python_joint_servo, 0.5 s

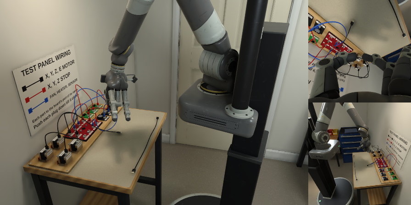R joints -63 28 -54 131 -108 -41 5, 481 148 180, 15 19 -97, -83 55 -2, 13, tips 0 -19 158, 30 122 160, 0 17 160, -30 125 157. Torso joints 844. Base. Camera -155 898 694, 43 -78 -45, -88 -48 -1
arm.servo_j([-1.098, 0.492, -0.951, 2.293, -1.882, -0.723, 0.091])
arm.gripper.move(0.013)
arm.move_thumb(0.000, -0.019, 0.158)
arm.move_index(0.030, 0.122, 0.160)
arm.move_middle(0.000, 0.017, 0.160)
arm.move_ring(-0.030, 0.125, 0.157)
torso.move(0.844)
base.move(0.000, 0.000, 0.000)

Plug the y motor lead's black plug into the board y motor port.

arm.servo_j([-0.809, 0.550, -0.769, 2.438, -1.437, -0.657, -0.268])
arm.move_index(0.030, 0.126, 0.155)
arm.move_ring(-0.030, 0.126, 0.156)
